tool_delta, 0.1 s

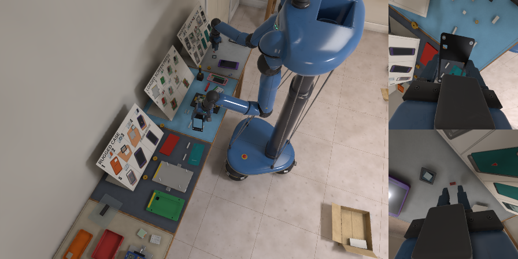R 104 1479 1655, 0 100 1, -53 -1 85, 23. L -29 1375 925, -36 93 1, 93 36 -3, 67. Base. Camera 1518, -3 85 52, 100 4 0

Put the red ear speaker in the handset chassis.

R500501508500500500500 L500500500500500500491 B500500500
